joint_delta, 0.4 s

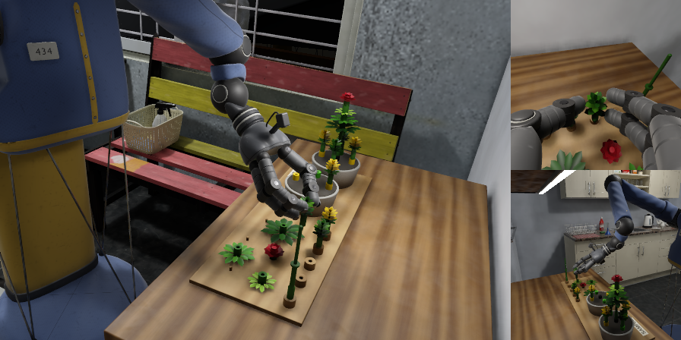R joints 118 2 -123 110 -71 -37 -68, 852 86 140, 83 -5 -56, -6 -100 0, 26, tips 0 -25 176, 15 23 178, -15 23 177. Torso joints 588. Base. Camera 1231 -528 571, -56 69 -46, 75 66 8

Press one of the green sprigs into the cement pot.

R525460541529491515510484t500504499i500496499m500496500 B500500500
